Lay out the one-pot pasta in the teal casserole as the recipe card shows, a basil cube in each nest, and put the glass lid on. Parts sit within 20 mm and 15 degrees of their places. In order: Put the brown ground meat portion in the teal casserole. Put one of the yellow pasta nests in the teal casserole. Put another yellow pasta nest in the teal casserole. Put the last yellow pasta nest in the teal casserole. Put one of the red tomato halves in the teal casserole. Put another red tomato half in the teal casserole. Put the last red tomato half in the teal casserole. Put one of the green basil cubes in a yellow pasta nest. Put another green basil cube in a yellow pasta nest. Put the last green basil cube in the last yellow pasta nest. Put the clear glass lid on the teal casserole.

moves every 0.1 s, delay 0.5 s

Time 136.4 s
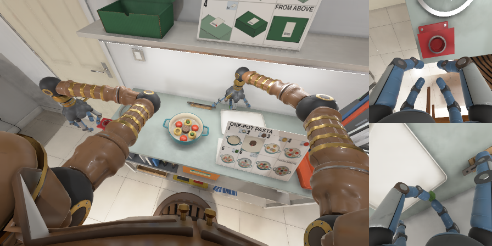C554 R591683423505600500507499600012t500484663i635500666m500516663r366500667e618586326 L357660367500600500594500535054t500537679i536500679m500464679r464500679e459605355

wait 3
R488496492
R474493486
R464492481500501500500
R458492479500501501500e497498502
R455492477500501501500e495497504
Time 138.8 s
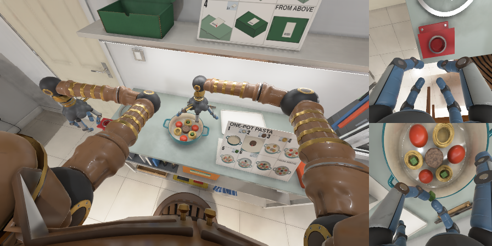C554 R520676390503600500513499599012t500484663i635500667m500516663r366500668e604585334 L357660367500600500594500535054t500537679i536500679m500464679r464500679e459605355

R476499486500500501500e482504503
R488499492
hold
hold
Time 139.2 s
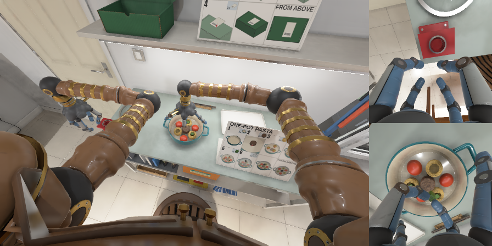C554 R502676382501600500514500599012t500484663i635500667m500516663r366500668e592586338 L357660367500600500594500535054t500537679i536500679m500464679r464500679e459605355

hold
hold
hold
R501499499
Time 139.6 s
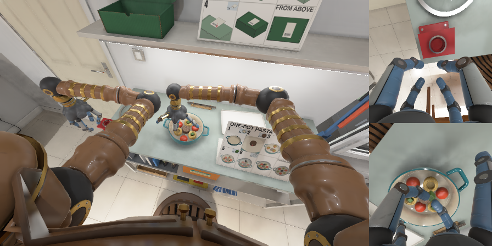C554 R489676375501600500515500599012t500484663i635500667m500516663r366500668e585588340 L357660367500600500594500535054t500537679i536500679m500464679r464500679e460605355

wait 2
R501515500500501498500
R501530500500501497500
R501533499500500498500e488515499
R501526499
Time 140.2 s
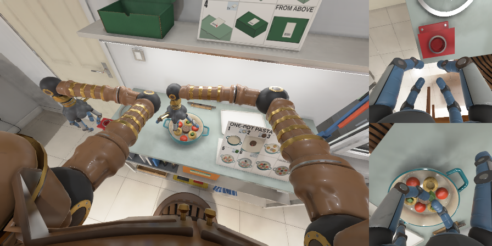C554 R488676375500600500515500599013t500484663i635500667m500516663r366500668e585588339 L357660367500600500594500535054t500537679i536500679m500464679r464500679e459605355

R501518498
R501511498
R501505499
hold
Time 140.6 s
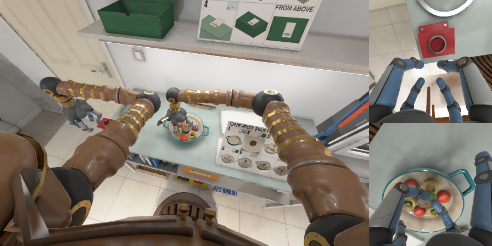C554 R488683376503600499516500599013t500484663i635500667m500516663r366500668e582591339 L357660367500600500594500535054t500537679i536500679m500464679r464500679e459605356

hold
hold
Rt500501500m500498499r497500498
Rt500501500m500499500r499500500
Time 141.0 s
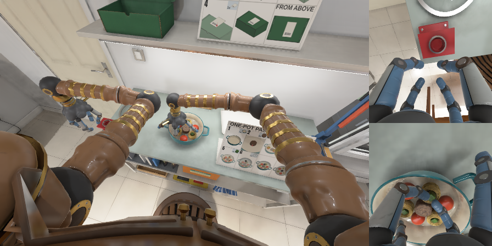C554 R489691375503600500515500599013t500484663i635500667m500516663r366500668e580595338 L357660367500600500594500535054t500537679i536500679m500464679r464500679e459604355

Rt500499500m500501500
Rt500498500m500502500
Rt500497500m500503500r502500502
Rt500493500i505500496m500506500r495500496
Ri508500494r491500493
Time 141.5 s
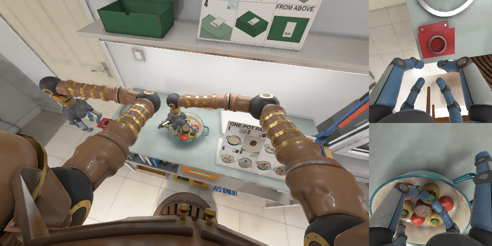C554 R489692376503600500515500599013t500484663i635500667m500516663r366500668e580595338 L357660367500600500594500535054t500537679i536500679m500464679r464500679e459604355

Ri509500493r490500492
Ri506500495r493500494
Ri503500497
R501491499r498500498 L505499506
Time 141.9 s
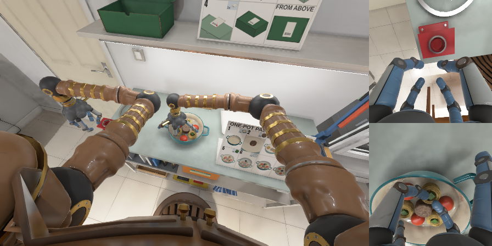C554 R489692376503600500515500599017t500481664i635500667m500519663r366500668e580595338 L357660367500600500594500535054t500537679i536500679m500464679r464500679e459604355

R502477499i503500497r497500497e502488503 L514499518
R510466501e510481503 L523499529
R523461503r496500496e521480501 L529500538
R536469506e530484497 L532501542
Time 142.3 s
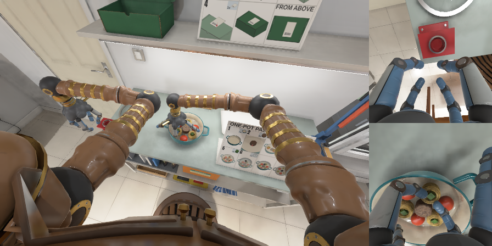C554 R489692376503600500515500599027t500476663i644500659m500523663r356500660e580595338 L357660367500600500594500535054t500537679i536500679m500464679r464500679e459604355

R546483509i504500496e536491492 L532503543
R551494510e538496488 L532505543
R553499509e538498486 L531507543501499500500
R553499509499500500500i503500497e537497485 L530509543
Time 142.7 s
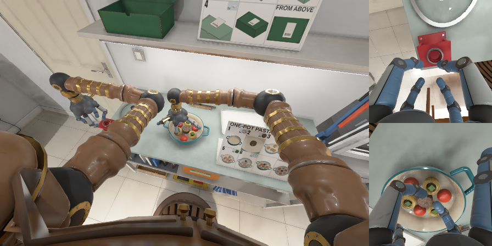C554 R492681376503600500515499599027t500476663i643500660m500523663r357500660e584591339 L364661377500600499594500535054t500537679i536500679m500463679r464500679e464603355

R553499510e535497484 L530512542
R553499510500500500500e533498483 L530514541
R552500510i503500497e530498483 L529517539
R552500510500500500500e528497483 L526517534
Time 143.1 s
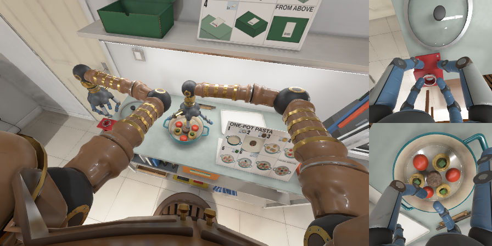C554 R509675380503600500515499599027t500476663i643500660m500523663r357500660e599585335 L376662394500600499594500535054t500537679i536500679m500463679r464500679e472601354

R552499510500501501500e527497482 L520514526
R553499510i503500497e525498482 L511510516
R552499510e522498483 L504504505
R551499510i503500497e519500484
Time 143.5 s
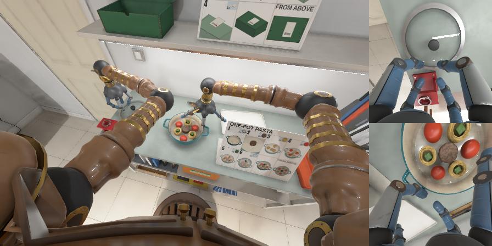C554 R535675385502600500515500599027t500476663i642500661m500523663r357500660e616584327 L391669416500600499593501536054t500537679i536500679m500463679r464500679e474599353

R552498510i503500497e517499485
R552499510500500500500i503500497e515499486 L499499499
R552499510i503500497e514499486
R546499509e509500491
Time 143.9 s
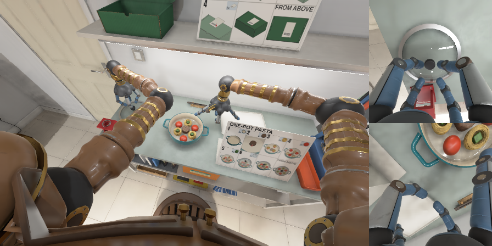C554 R558675389501600500516500599027t500476663i641500662m500523663r357500660e629582318 L399675426500600499593501536054t500537679i536500679m500463679r464500679e473599353

R538499507e505500495
R525499505e502502497
R510499501501500500500e500500500
R501499499e498501502
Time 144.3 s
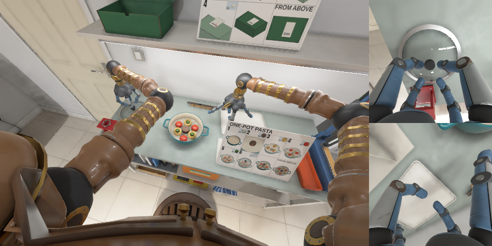C554 R581675394500600500515500599027t500476663i638500664m500523663r357500660e638581311 L399675426500600500593500536054t500537679i536500679m500463679r464500679e474600354

hold
hold
hold
hold
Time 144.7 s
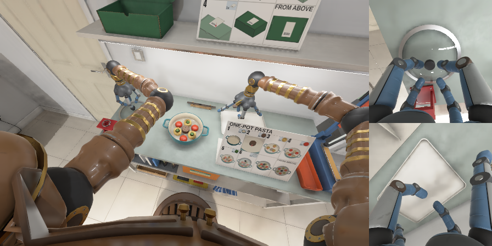C554 R596675397500600500515500599027t500476663i637500665m500523663r357500660e642581306 L399675426500600500593500536054t500537679i536500679m500463679r464500679e473599353

R498499499
hold
R498499499
hold
hold
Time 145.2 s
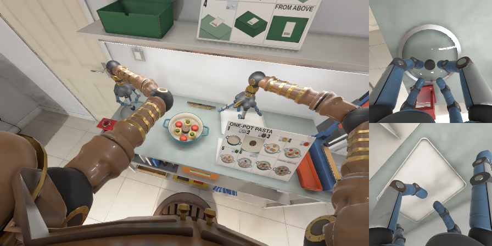C554 R596675397500600500515500599027t500476663i637500665m500523663r357500660e643580305 L399675426500600500593500536054t500537679i536500679m500463679r464500679e474599353

L499514499
L498527499
L498530499
L499524500
L499517499
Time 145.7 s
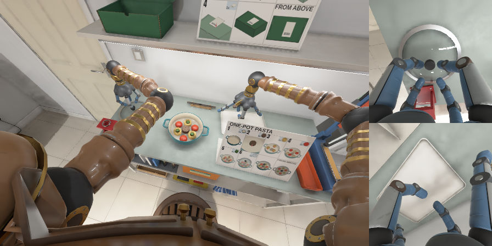C554 R595675397500600500515500599027t500476663i637500665m500523663r357500660e643580306 L399675426500600500593500536054t500537679i536500679m500463679r464500679e474599353

L499511498
L499505498
L500501499e497497502
hold
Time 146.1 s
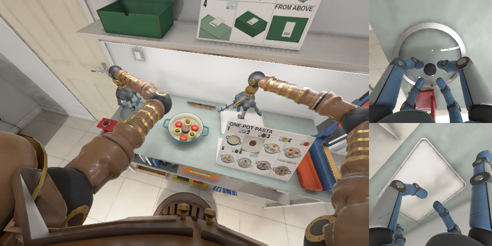C554 R595675397500600500515500599027t500476663i637500665m500523663r357500660e643580306 L398684426500600499593500536054t500537679i536500679m500463679r463500679e471604352

hold
Lt500498500i498500500m500503500r502500500
Lt500495500i495500500m500505500r505500500
Lm500505500
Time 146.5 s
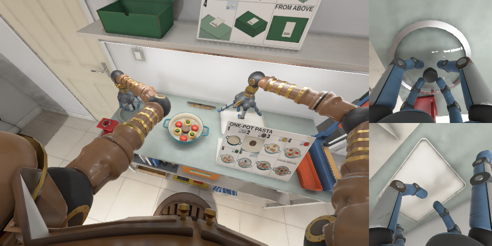C554 R595675397500600500515500599027t500476663i637500665m500523663r357500660e643580306 L398690426500600500593500536054t500537679i536500679m500463679r463500679e470607351

Lt500495500i495500500m500505500r505500500
Lt500496500i495500500m500505500r505500500
Lt500496500i495500500m500505500r505500500
Lt500495500i495500500m500505500r505500500
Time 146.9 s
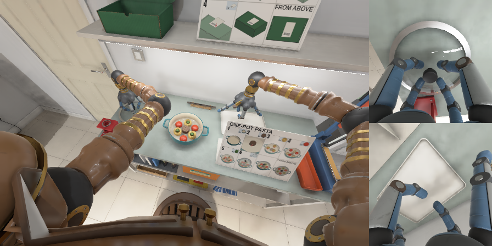C554 R595675397500600500515500599027t500476663i637500665m500523663r357500660e642581306 L398690427500600500593500536053t500536679i536500679m500464679r464500679e470606352

Lt500495500i495500500m500505500r505500500
Lt500495500i495500500m500506500r505500500
Lt500498500i499500499m500500499r506500499
Lt500497498i494500497m500506497r505500497
